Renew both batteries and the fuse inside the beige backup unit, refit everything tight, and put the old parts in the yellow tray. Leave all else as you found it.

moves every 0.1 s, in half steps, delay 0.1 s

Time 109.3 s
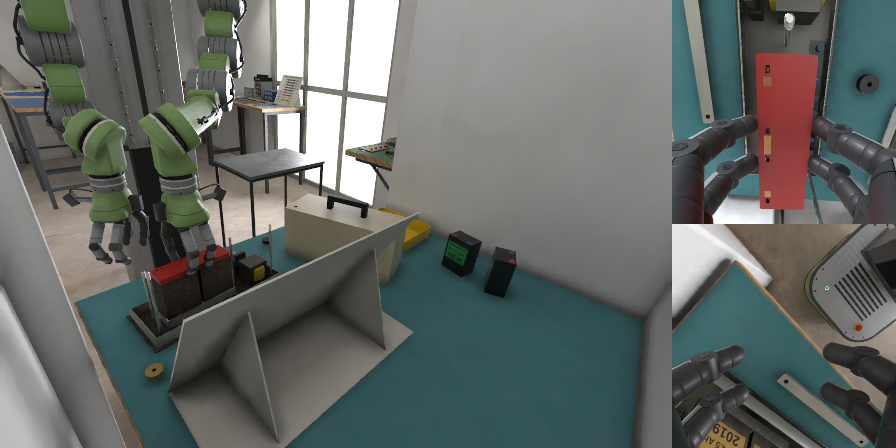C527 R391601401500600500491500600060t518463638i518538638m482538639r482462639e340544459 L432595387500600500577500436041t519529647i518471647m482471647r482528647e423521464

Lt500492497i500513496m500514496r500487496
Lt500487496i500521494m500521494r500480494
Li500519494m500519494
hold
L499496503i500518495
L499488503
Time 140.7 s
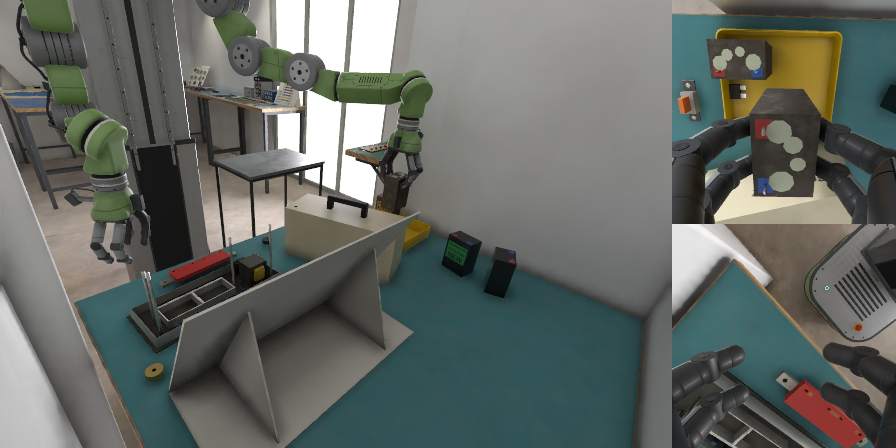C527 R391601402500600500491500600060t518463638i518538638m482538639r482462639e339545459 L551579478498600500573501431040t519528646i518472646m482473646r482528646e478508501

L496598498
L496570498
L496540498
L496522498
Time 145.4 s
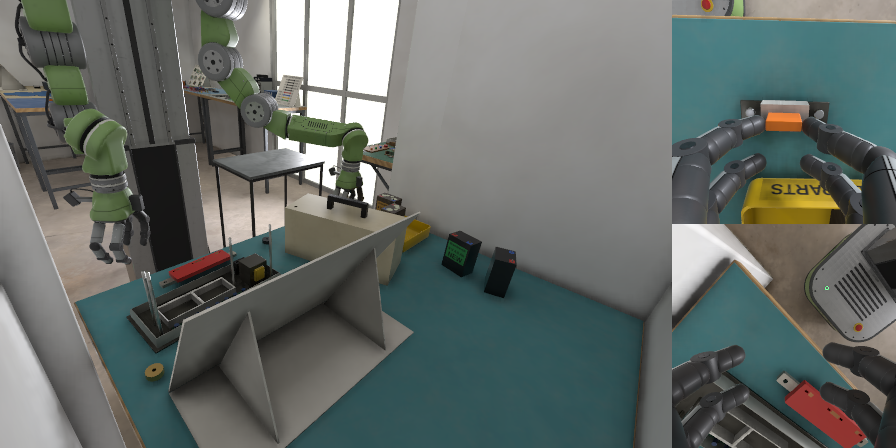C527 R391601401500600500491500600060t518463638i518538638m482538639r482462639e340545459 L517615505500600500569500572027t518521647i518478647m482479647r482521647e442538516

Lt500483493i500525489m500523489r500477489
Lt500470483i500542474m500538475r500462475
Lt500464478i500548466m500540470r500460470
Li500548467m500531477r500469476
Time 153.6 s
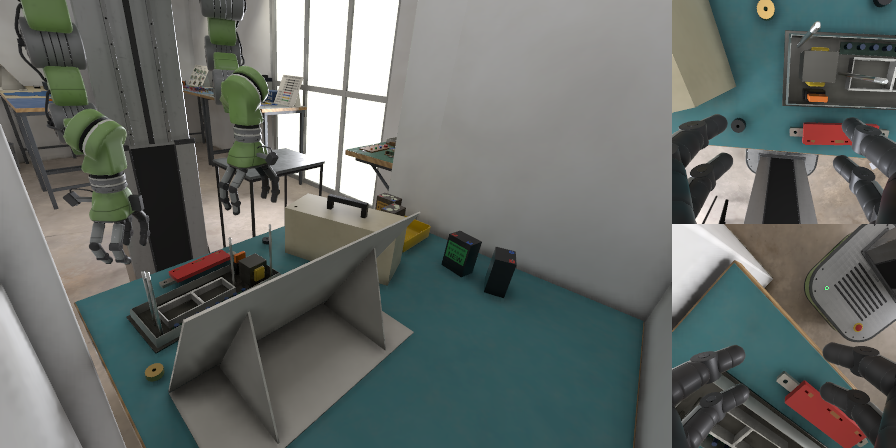C527 R391601401500600500491500600060t518463638i518538638m482538639r482462639e340545458 L453579433500600499437499423096t518556647i518444647m482446647r482554647e423522504

Lm500499500
Lr500501500
L498498501
hold
B503504493
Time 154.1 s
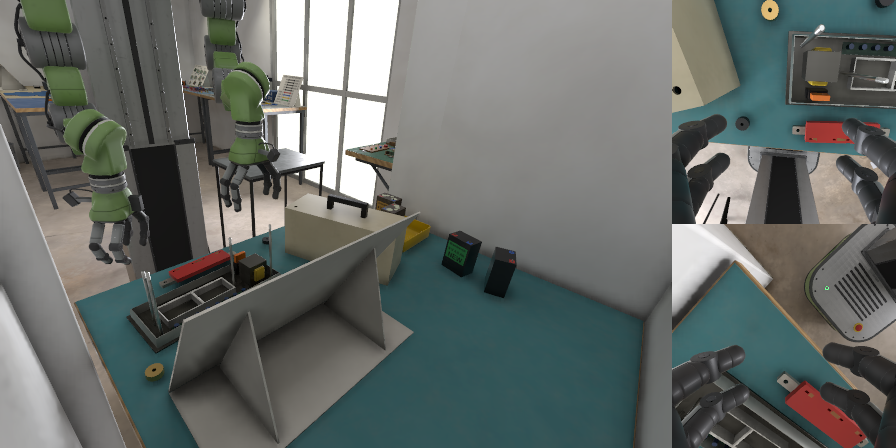C527 R391601401500600500491500600060t518463638i518538638m482538639r482462639e340545458 L454578433500600500437500423096t518556647i518444647m482444646r482556647e424521504

B508512481
B514521466
B520529454
B526536443
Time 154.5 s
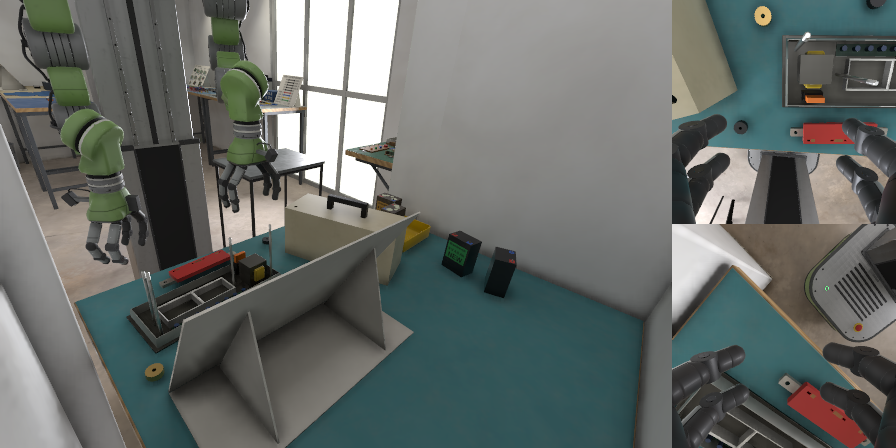C527 R390601401500600500496500600060t518463638i518538638m482538639r482462639e343545461 L454577430501600500433501426096t518556647i518444647m482444646r482556647e429521502

B531541434
B534544427
B536547422
B536547421
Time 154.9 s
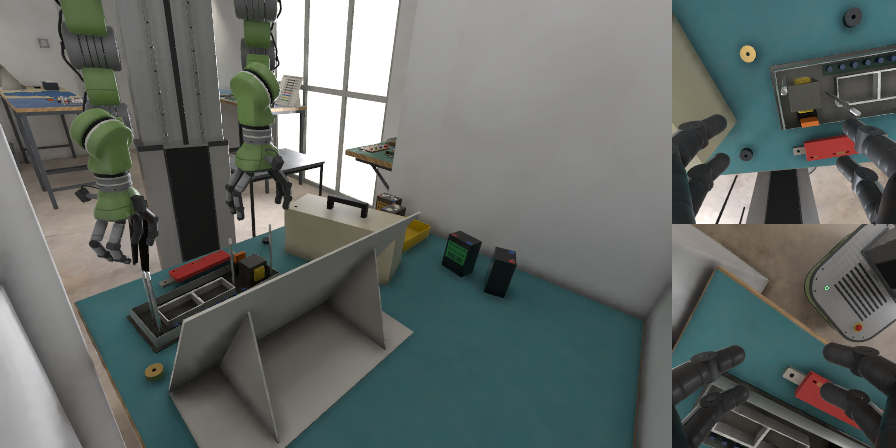C527 R393601402500600500515500599060t518463638i518538638m482538639r482462639e357545469 L462578419500600500421500439096t518556647i518444647m482444646r482556647e449521494

B535546424
B533543428
B529539435
B525534444
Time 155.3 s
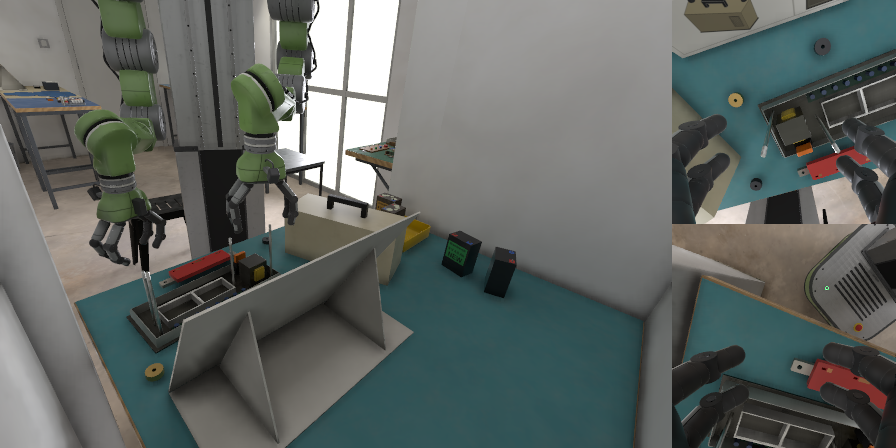C527 R396601401500600500536500593060t518463638i518538638m482538639r482462639e375545475 L466578402500600500409500458096t518556647i518444647m482444646r482556647e470521479

B520528456
B514519469
B507510483
hold
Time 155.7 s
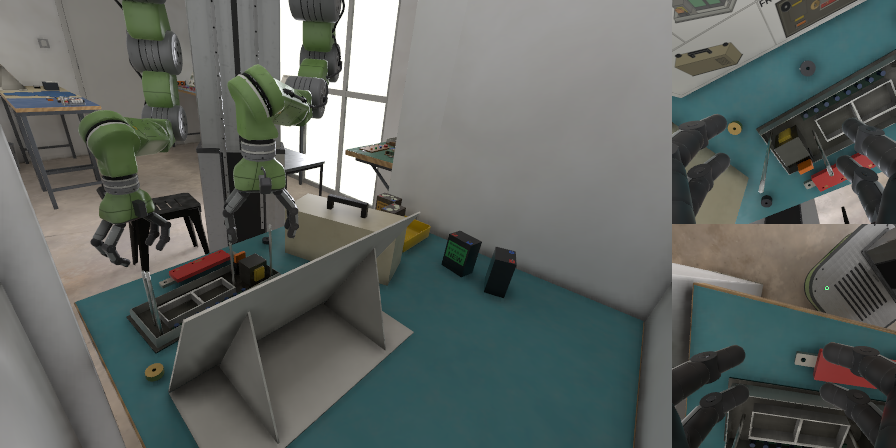C527 R397601401500600500548500588060t518463638i518538638m482538639r482462639e386545477 L467578392500600500404500471096t518556647i518444647m482444646r482556647e481521468

hold
hold
hold
hold
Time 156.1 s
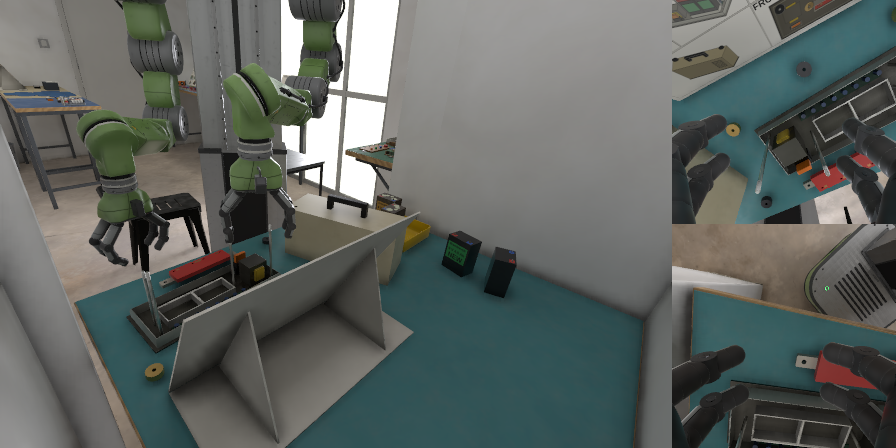C527 R396601401500600500549500587060t518463638i518538638m482538639r482462639e387545477 L466577392500600500404500472096t518556647i518444647m482444646r482556647e482521467

hold
L502484501t500495500i500504500m500506500r500496500
L501460503
L502426505500498500500i500504500r500496500
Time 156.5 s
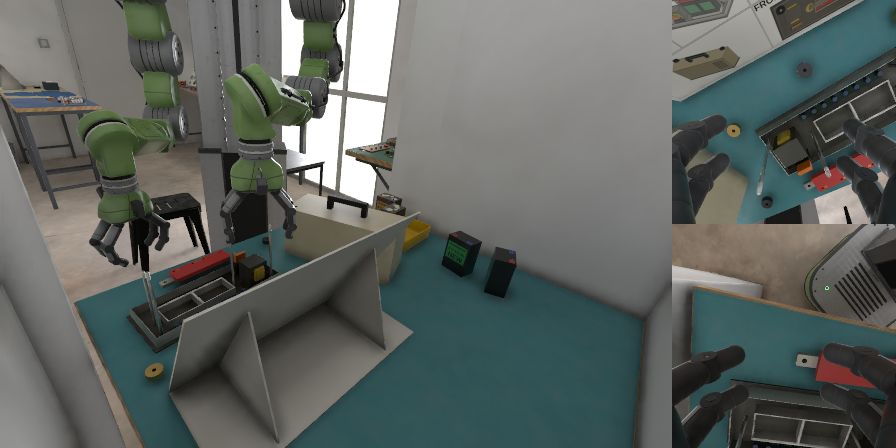C527 R397601401500600500549500587060t518463638i518538638m482538639r482462639e387545477 L466577392500600500404500472094t518555647i518445647m482445646r482555647e482521467

L515404506500488500500t500498500i500503500r500497500e501474492
L555416506500460500500t500503500i500501500m500502500r500499500e508486495
L598446508502430501500t500492500i500515500m500516500r500485500e518492503
L627478510502412501500t500499500i500501500m500500501r500499500e523498507
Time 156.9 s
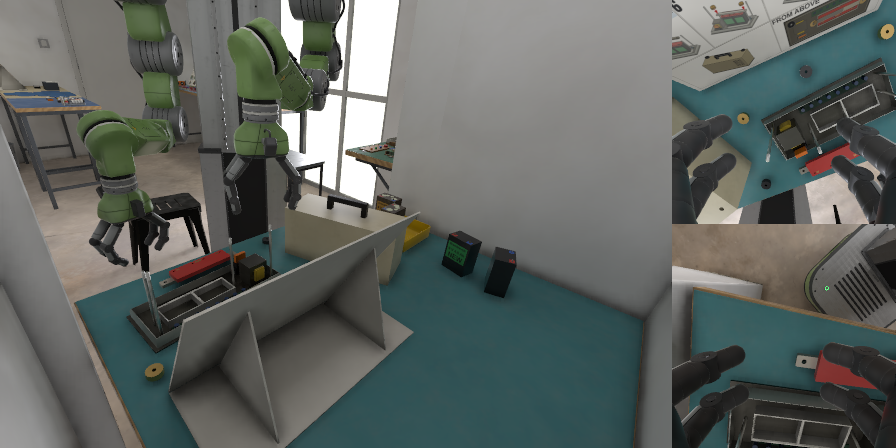C527 R396601401500600500549500587060t518463638i518538638m482538639r482462639e387546477 L471560392500600499408500460087t518552647i518449647m482450646r482551647e483517467

Re500500500 L639496513503404499500t500491500i500511500m500509500r500489500e525508503
L642506516503400499500t500503500i500494500m500492500r500506500e524510499
L640508516503400499500
L638508519501400498500
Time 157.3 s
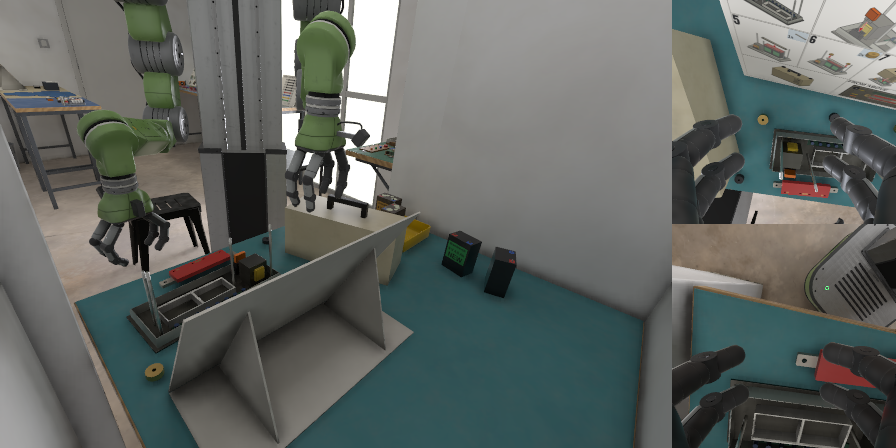C527 R397601401500600500549500587060t518463638i518538638m482538639r482462639e387546477 L498558395499600500452499412073t518546647i518457647m482457647r482543647e488518468

L639508524501398496500i500497499e532502489
L637506534501398496500
L636506542501398498500
L632508551501398498500
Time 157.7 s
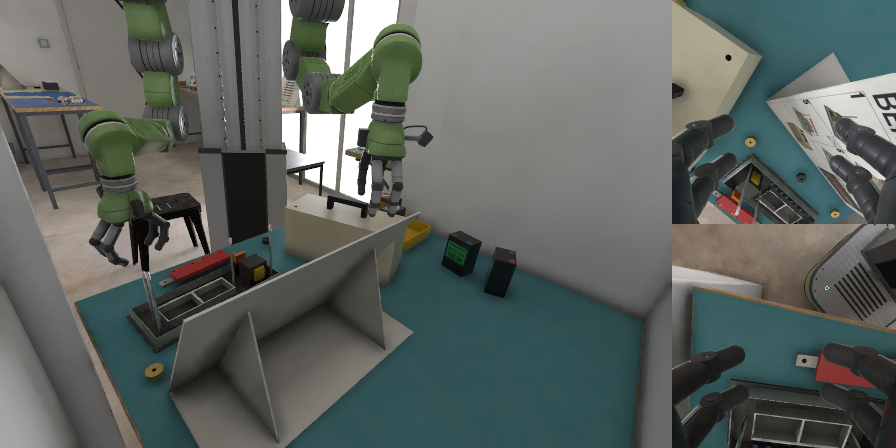C527 R397601401500600500549500587060t518463638i518538638m482538639r482462639e387545477 L527560399499600500522501402084t518550647i518451647m482450647r482550647e494518465

L630508557501398498500
L625506565501398496500
L620506572501398496500
L618506578501400498500
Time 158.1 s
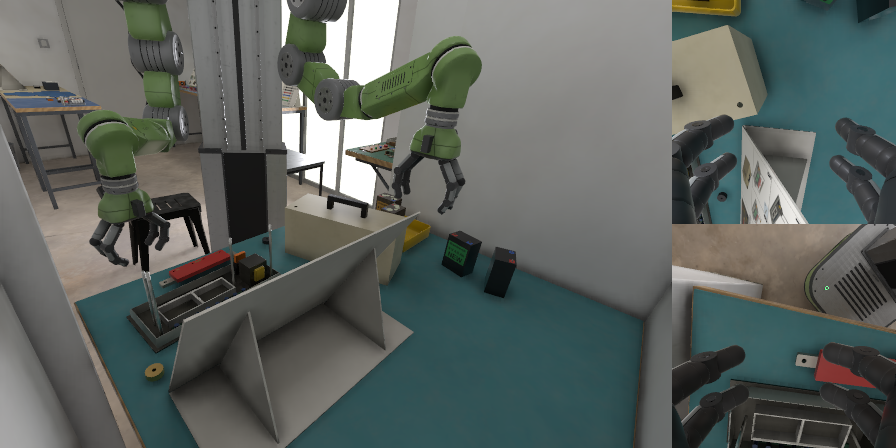C527 R397601401500600500549500587060t518463638i518538638m482538639r482462639e387545477 L553561411499600500581501442084t518550647i518450646m482450647r482550647e504521464

L617506580501400498500
L615508581501400498500
L612518577501404496500e561504509
Re500500500 L596548567501418496500e552520509
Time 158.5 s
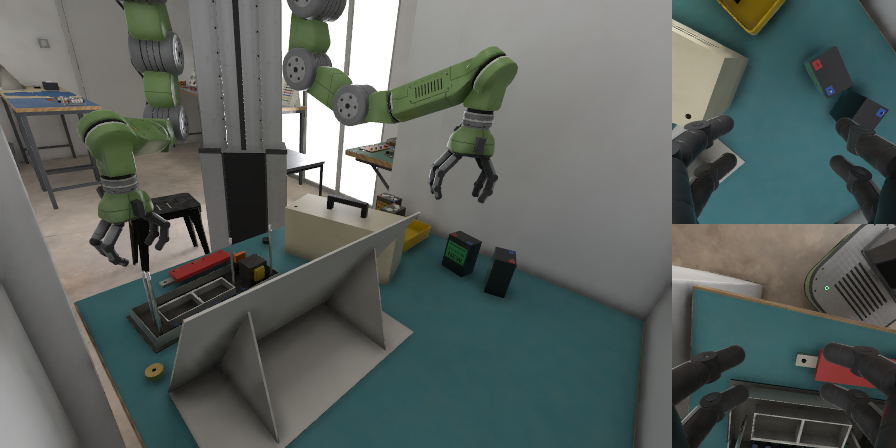C527 R397601401500600500549500587060t518463638i518538638m482538639r482462639e387545477 L578563427499600500600501510084t518550647i518450646m482450647r482550647e516523465

Re500496500 L572582552501438498500e537536510
L539604532501464498500
L514608514
L499586504500496496500
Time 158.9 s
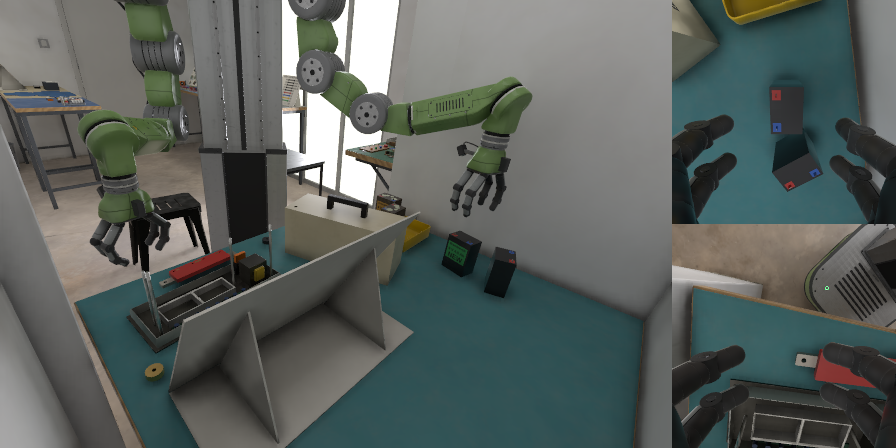C527 R397601401500600500549500587060t518463638i518538638m482538639r482462639e387545477 L593578437498600500585501552084t518550647i518450646m482450647r482550647e524529467

L496554500
L496526500
hold
hold
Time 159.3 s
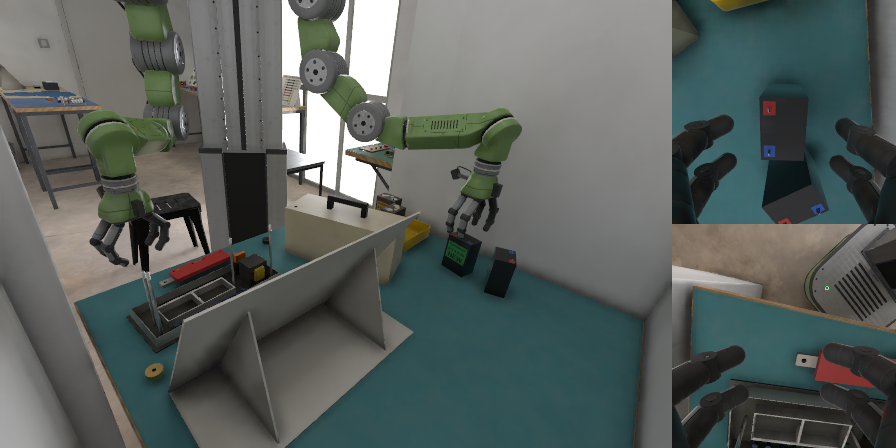C527 R397601401500600500549500587060t518463638i518538638m482538639r482462639e387545477 L593591437499600500584500554084t518550647i518450646m482450647r482550647e523533468

hold
L499498502
hold
L495496502
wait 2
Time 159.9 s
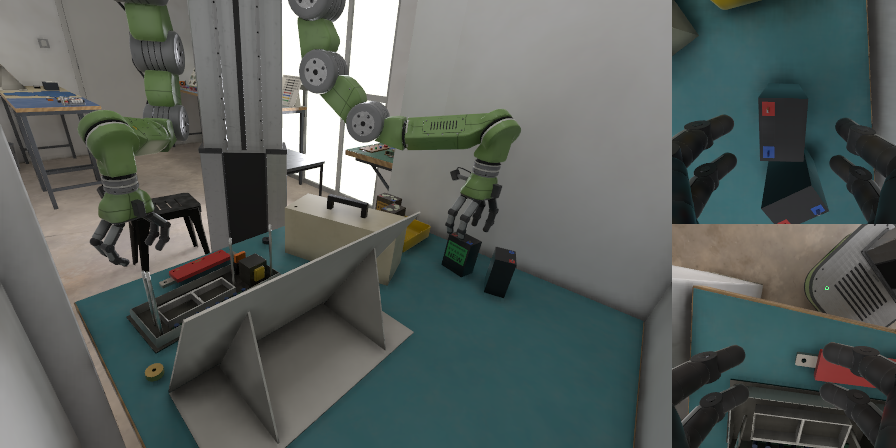C527 R397601401500600500549500587060t518463638i518538638m482538639r482462639e387545477 L593591438500600500584500554084t518550647i518450646m482450647r482550647e522533468

hold
L497512501t500493500i500506501m500505500r500495500
L497526501t500487500i500512501m500511500r500490500
L498540499i500512500m500512500r500489500
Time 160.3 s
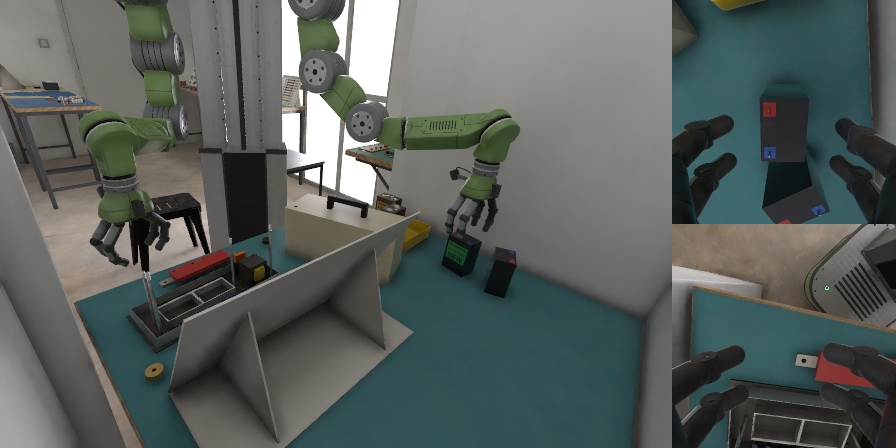C527 R397601401500600500549500587060t518463638i518538638m482538639r482462639e387545477 L593592438500600500584500554082t518549647i518451646m482451647r482549647e522533468

L500544500i500511500m500512500r500489500
L497538501t500493500i500512500m500512500r500488500
L497528503t500489500i500512500m500512500r500488500
L497514501t500488500i500505500m500506500r500489500
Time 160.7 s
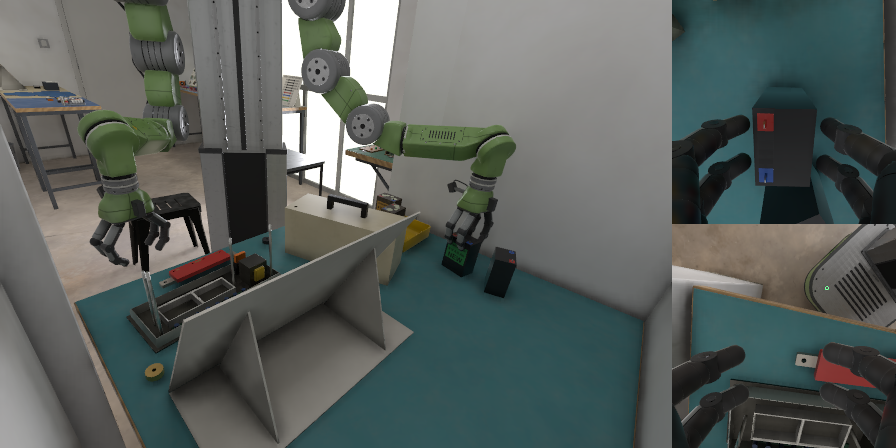C527 R397601401500600500549500587060t518463638i518538638m482538639r482462639e387545477 L593601437499600500584500554055t518537647i518465647m482465647r482536647e523535468

Lt500494500i500502500m500506500r500494500
Lt500493498i500513497m500512497r500489497
L497500501t500478492i500534487m500533488r500469488
L497498501t500466484i500549474m500548474r500453475
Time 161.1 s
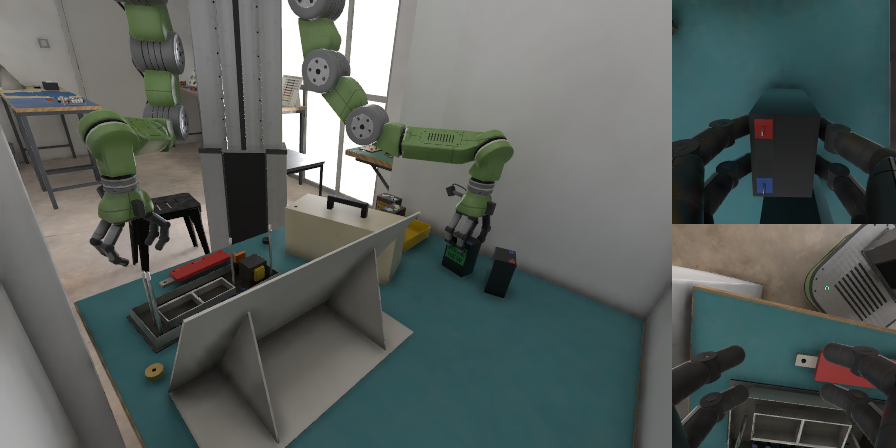C527 R397601401500600500549500587060t518463638i518538638m482538639r482462639e387545477 L593603437500600500584500554043t518529647i518470647m482470647r482529647e522535468

L497492501t500465484i500549474m500548474r500453474
L497480501i500548474m500547475
L499454502t500467484r500454475
L501424503t500467485i500547475r500454476
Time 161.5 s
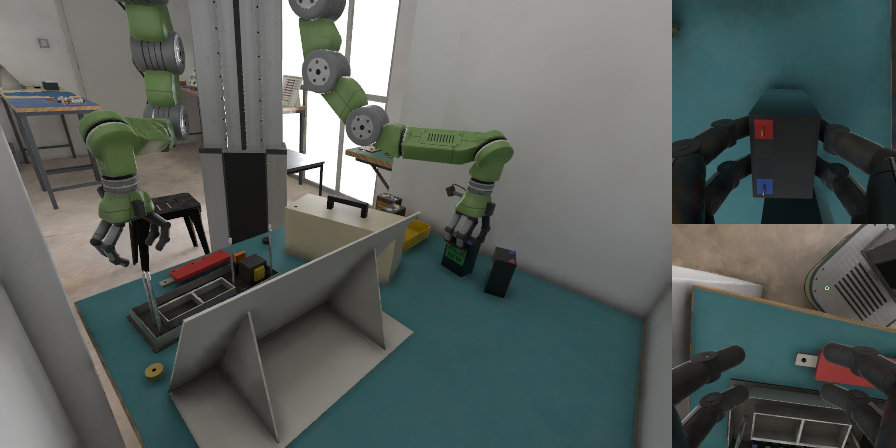C527 R397601401500600500549500587060t518463638i518538638m482538639r482462639e387545477 L593603437499600500584500554040t518528646i518472646m482472646r482528646e522535468

L499390502
L494368498500502500500t500466484i500549473m500548474r500453474
L481362488500506500500
L457372477500510500500
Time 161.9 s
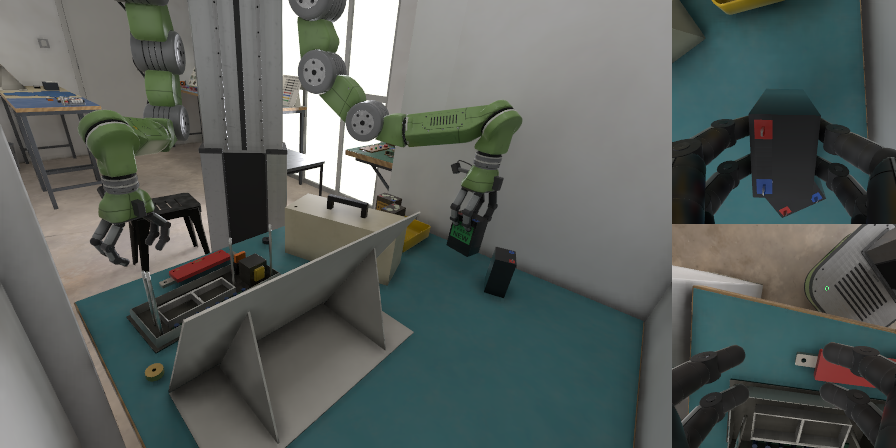C527 R397601401500600500549500587060t518463638i518538638m482538639r482462639e387545477 L593583437500600500585500553040t518528646i518472646m482472646r482528646e522532468

L427402461499518502500
Re501500498 L400434448501524503500e444462495
Re500502500 L381464441501528503500e431466501
Re500504500 L376480437500530500500e429474505
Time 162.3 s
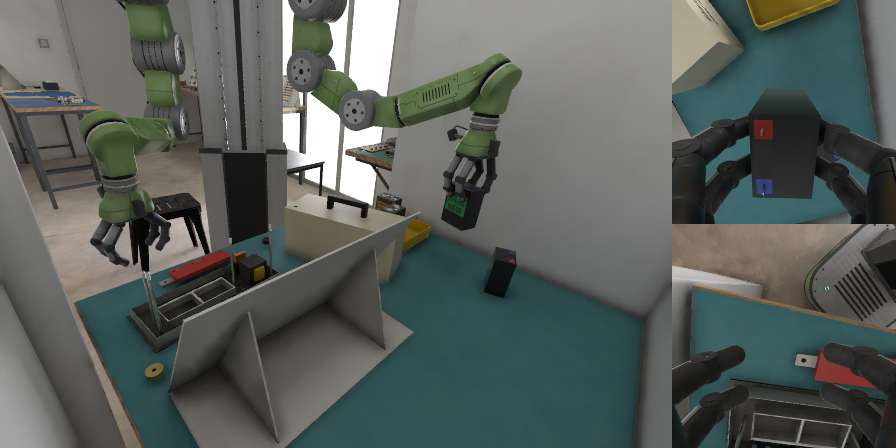C527 R397601401500600500549500587060t518463638i518538638m482538639r482462639e387545477 L580564430500600500590500543040t518528646i518472646m482472646r482528646e515525467

L374488436499532502500e436486505
Re500500500 L378488438499532502500e446486507
L377488440499530502500e453490505
L375490441499530502500e458496503
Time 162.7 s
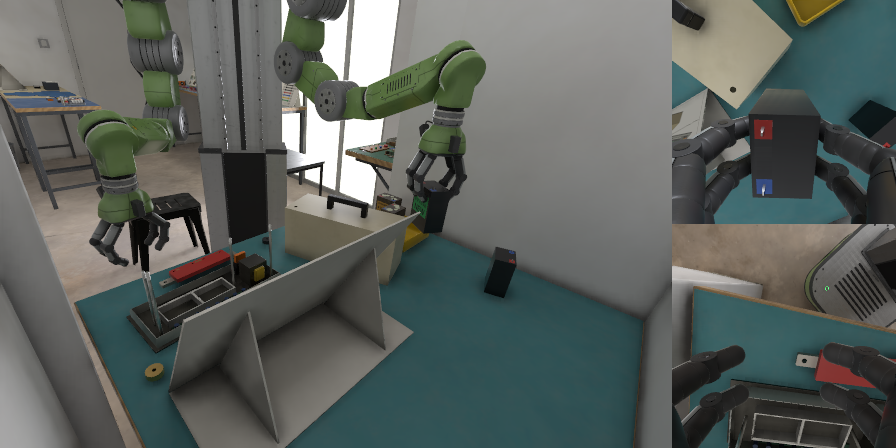C527 R397601401500600500549500587060t518463638i518538638m482538639r482462639e387545477 L555562417501600500598499522040t518528646i518472646m482472646r482528646e501522468

Re500500500 L371488446499532502500e463488507
Re500502500 L369488451499532502500e465484508
L366490459499532502500e469490507
L366488465499530502500e474498505
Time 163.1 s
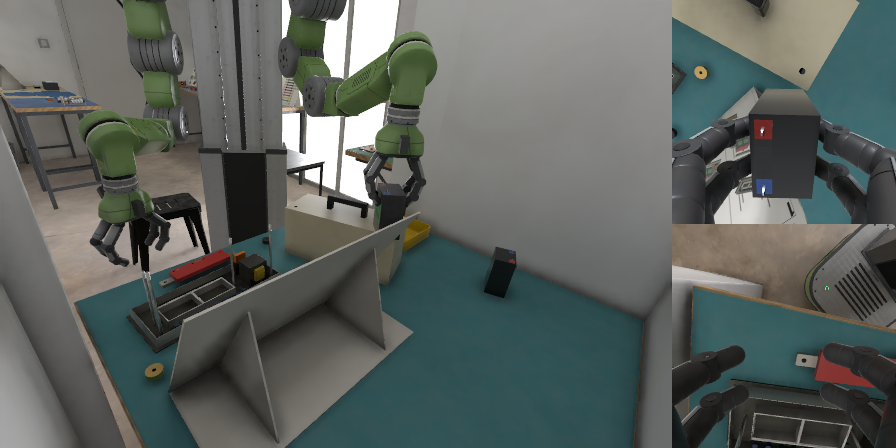C527 R397601401500600500549500587060t518463638i518538638m482538639r482462639e387545477 L529561405501600501600499500040t518528646i518472646m482472646r482528646e493520470

L363488471499530502500e477498504
L363488477499530502500e478498502
L362488485499532502500e478498500
L362488492499532504500e480498497
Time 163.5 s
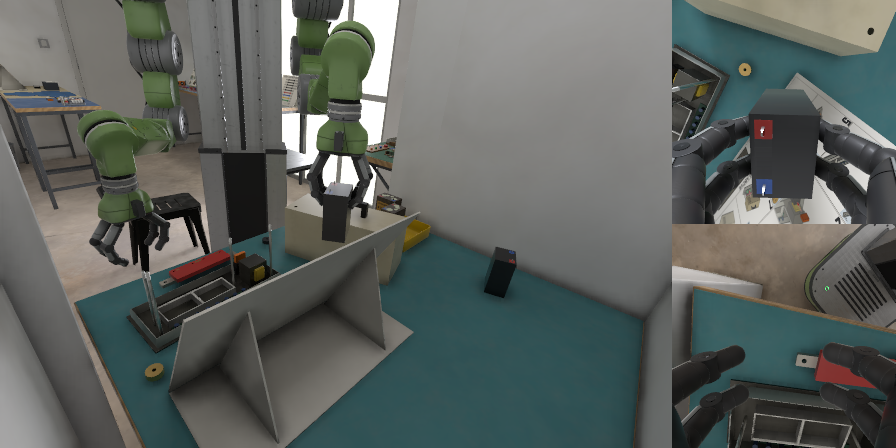C527 R397601401500600500549500587060t518463638i518538638m482538639r482462639e387545477 L501560398501600501598499479040t518528646i518472646m482472646r482528646e488520471

L361488493499530504500e479498492
L360488495499530502500e477498482
L362488496499530502500e471496474
L363492494499532502500e467490470
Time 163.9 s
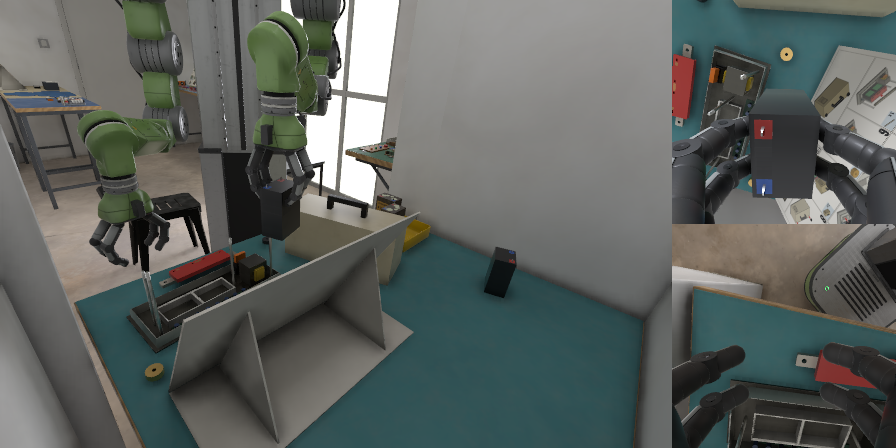C527 R397601401500600500549500587060t518463638i518538638m482538639r482462639e387546477 L473559396501600500591499458040t518528646i518472646m482472646r482528646e483520469

L367510496499530502500e465494469
L377534495499526502500e464510471
Re500498500 L410574500499520504500e472538483
Re501492498 L446602501499512504500e487554495
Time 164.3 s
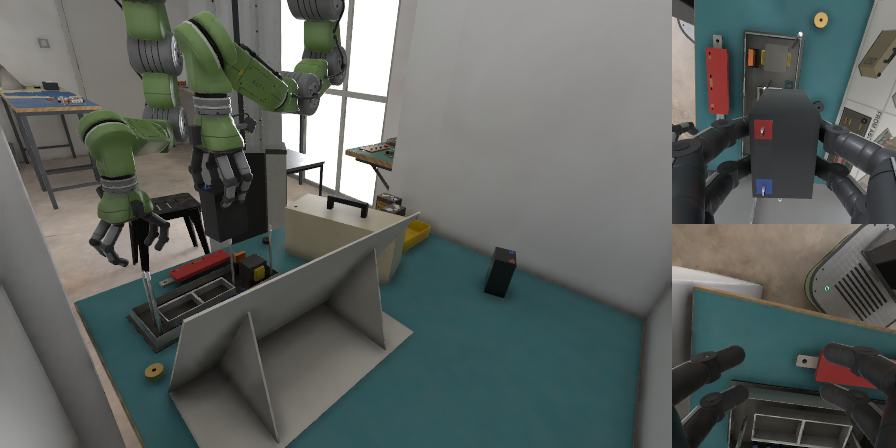C527 R396601401500600500549500587060t518463638i518538638m482538639r482462639e387546477 L446563394502600501580499440040t518528646i518472646m482472646r482528646e475520462

Re500490500 L480614503e498558506
L495606502t501466484i500549472m500549473
L501578503
L501546503
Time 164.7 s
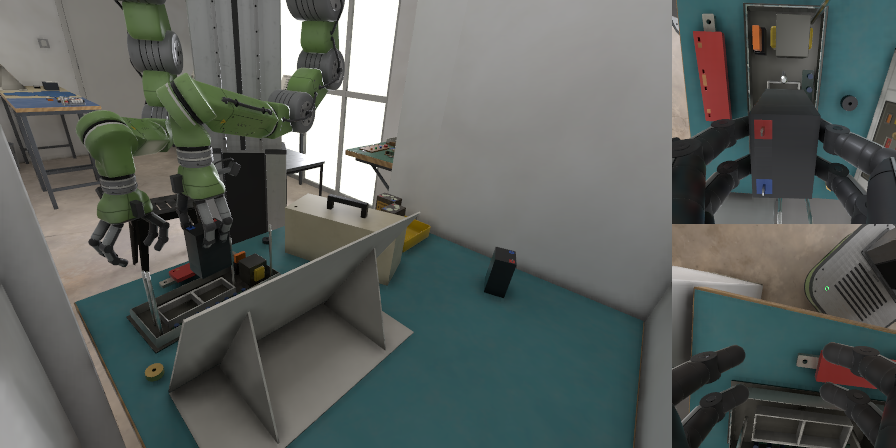C527 R396601401500600500549500587060t518463638i518538638m482538639r482462639e387545477 L439586394501600501577500436040t518528646i518472646m482472646r482528646e474531462

L500518500
hold
L499494502
hold
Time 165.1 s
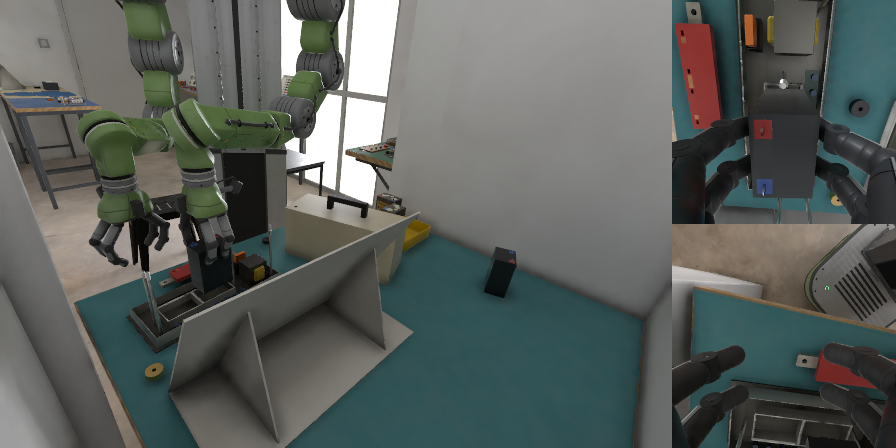C527 R396601401500600500549500587060t518463638i518538638m482538639r482462639e387545477 L439593394500600500577500436040t519527646i518472646m482472646r482528646e474533462

hold
hold
hold
L503494503
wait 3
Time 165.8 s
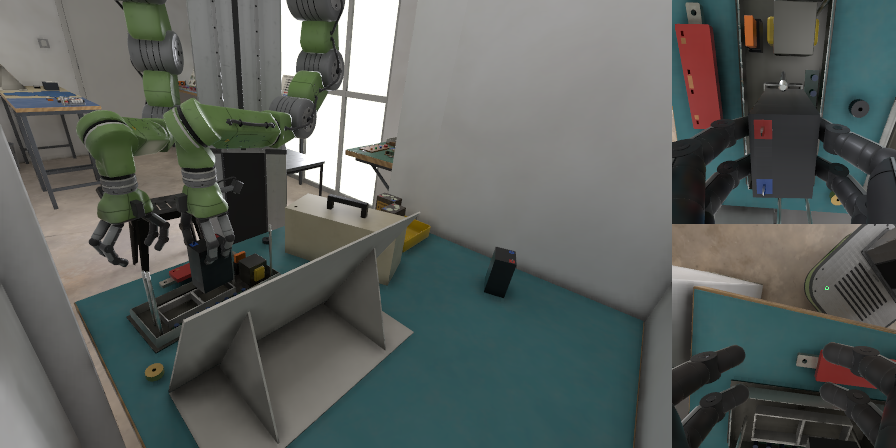C527 R396601401500600500549500587060t518463638i518538638m482538639r482462639e387545477 L439593394500600500577500436040t519527646i518472646m482472646r482528646e474533463

L497504501500502500500
L495514502
L497522503
L499522502
L501520503
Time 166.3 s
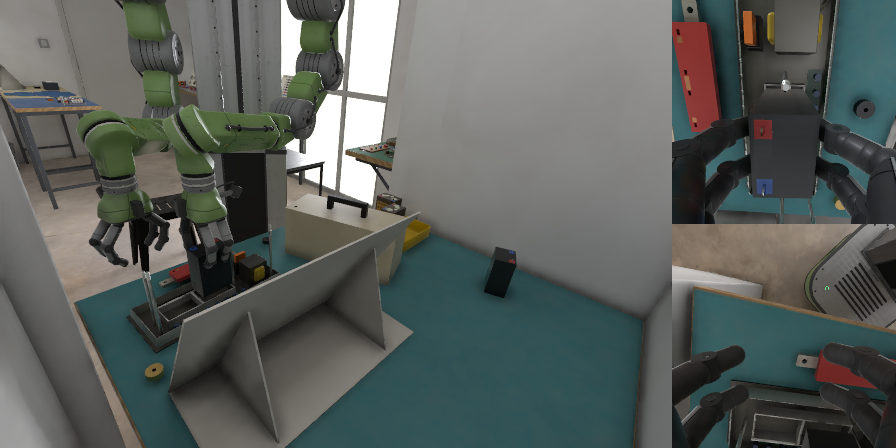C527 R396601401500600500549500587060t518463638i518538638m482538639r482462639e387545477 L438596394500600500576500435040t519527646i518472646m482472646r482528646e474534463

L501518503
L501516503
L499512502
L499504502
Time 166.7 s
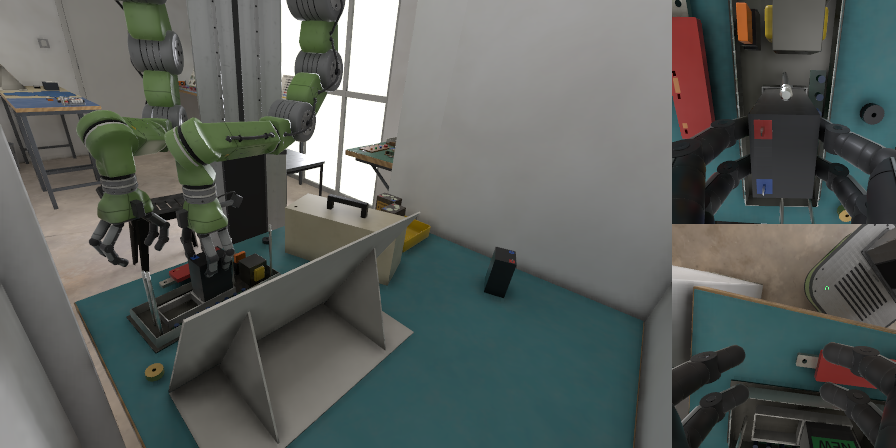C527 R397601401500600500549500587060t518463638i518538638m482538639r482462639e387545477 L438601394500600500576500435040t519527646i518472646m482472646r482528646e474535462

hold
hold
hold
L502500501t500481494i500528490m500528490r500473491
Lt500499500i500501500m500501500r500499500
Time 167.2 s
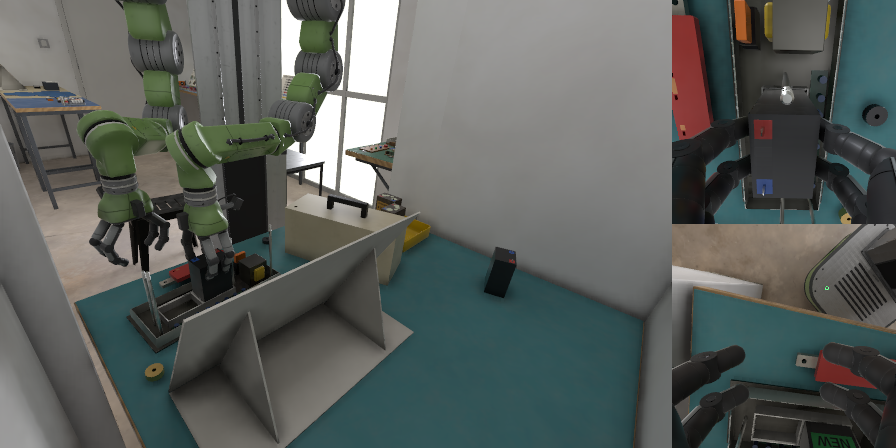C527 R397601401500600500549500587060t518463638i518538638m482538639r482462639e387545477 L438602394500600500576500435040t519527646i518472646m482472646r482528646e474536462

L499498502t500501500i500499500m500499500r500501500
L499494502t500502500i500499500m500499500r500501500
L499482502t500501500i500499500m500499500r500501500
L501462503t500502500i500498500m500498500r500501500
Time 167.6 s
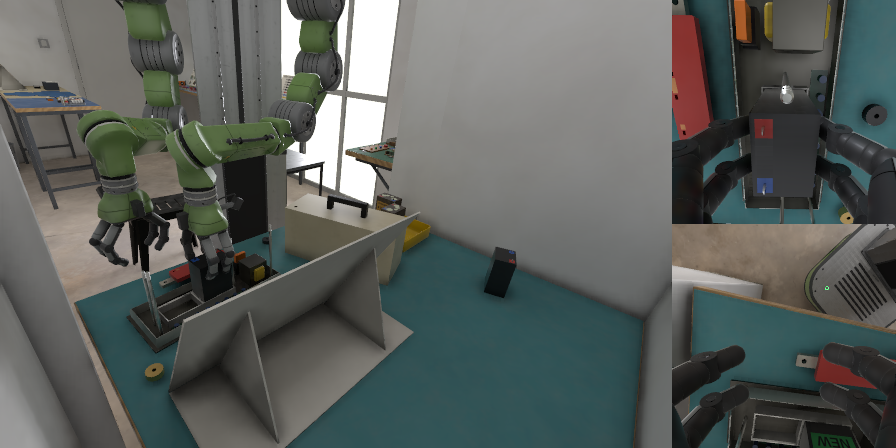C527 R397601401500600500549500587060t518463638i518538638m482538639r482462639e387545477 L438602394500600500576500435045t519530647i518469647m482469647r482530647e474535462

L503428503t500508500i500492500m500492500r500508500
R500498504 L511402504t500513500i500487500m500487500r500513500
L540396507t500517500i500483500m500483500r500517500
L577412513503498499500r500513500
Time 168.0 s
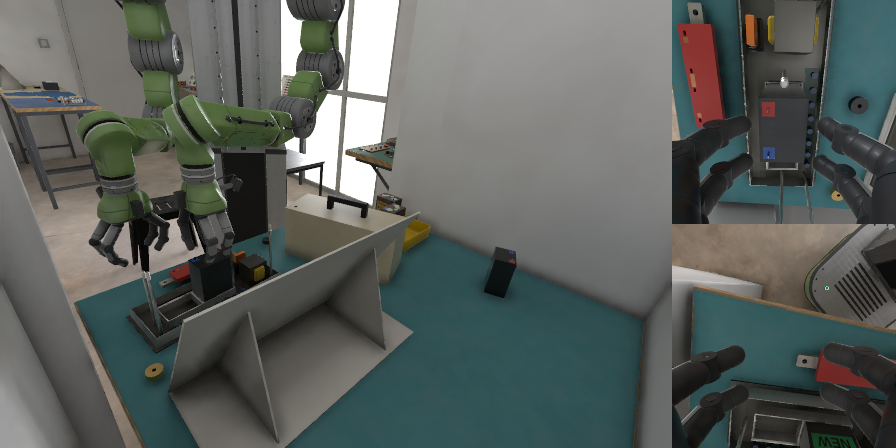C527 R396601401500600500549500587060t518463638i518538638m482538639r482462639e387545477 L439588394500600499576500435059t519538647i518462647m482463647r482537647e474532463

L611448517503494499500
L630480518503494499500
L640498520501494498500
L642500521501494498500
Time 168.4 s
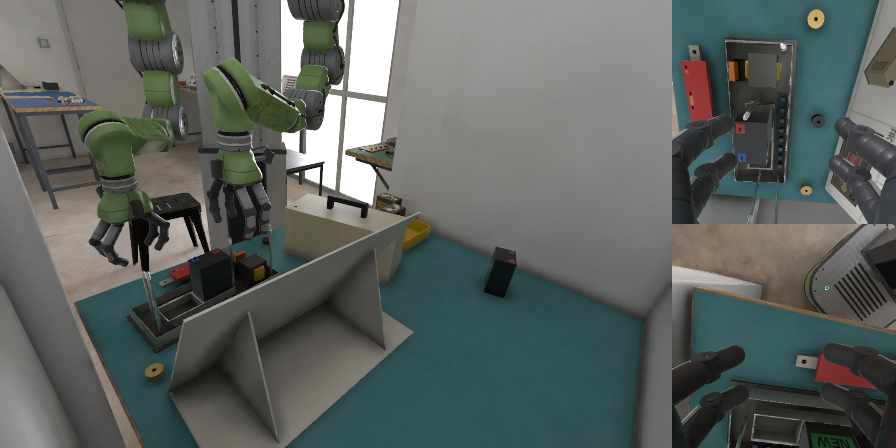C527 R396601401500600500549500587060t518463638i518538638m482538639r482462639e387545477 L459576397499600500578501438083t519550647i518450647m482450647r482549647e481529470

L640500522501494498500e519488533
Re500502500 L640500522501494498500
L640502522501494496500
L640502522501494496500
